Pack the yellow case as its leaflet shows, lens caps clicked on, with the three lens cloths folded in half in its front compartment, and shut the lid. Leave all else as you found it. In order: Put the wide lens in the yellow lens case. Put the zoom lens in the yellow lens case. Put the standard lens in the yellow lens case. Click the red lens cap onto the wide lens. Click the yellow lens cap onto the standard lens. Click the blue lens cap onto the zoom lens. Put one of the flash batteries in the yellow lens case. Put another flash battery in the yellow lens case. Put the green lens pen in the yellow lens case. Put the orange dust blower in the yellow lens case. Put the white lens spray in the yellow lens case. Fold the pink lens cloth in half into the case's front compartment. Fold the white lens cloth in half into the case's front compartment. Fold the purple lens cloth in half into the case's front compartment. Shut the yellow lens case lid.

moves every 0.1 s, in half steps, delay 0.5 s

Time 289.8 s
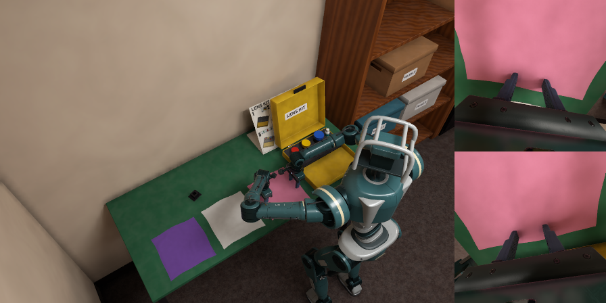C550 R569937558500600500451500587050e639866581 L525937534500600501549501413050e507852467

R500504500500500500490 L500504500498500499490
hold
R499504502500502500497 L501504496498500499497
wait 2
R501504503500500500496 L501504496499500497496
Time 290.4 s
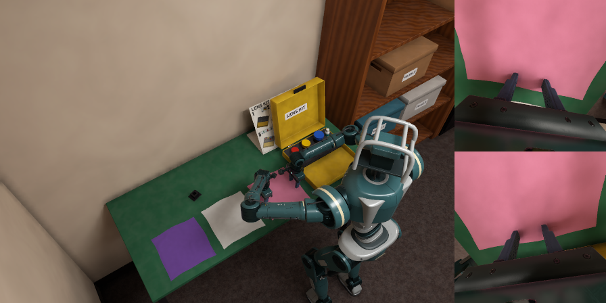C550 R569937557500600499451500587042e639866581 L525937534499600500549501413045e507852467

hold
hold
R502504501501500498494 L501504498498500499494
hold
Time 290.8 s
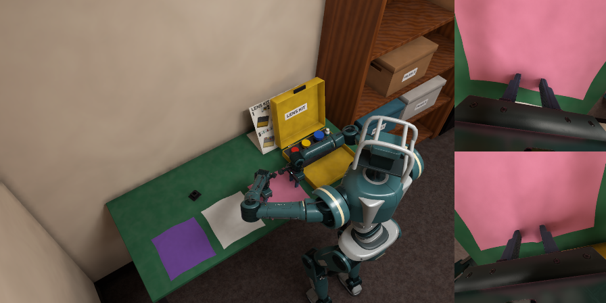C550 R569937557500600499451501587039e639866581 L525937534499600500549501413039e507852467

hold
R500504500500500500494 L501504496498500499495
hold
R500504500500500500494 L501504496498500499494
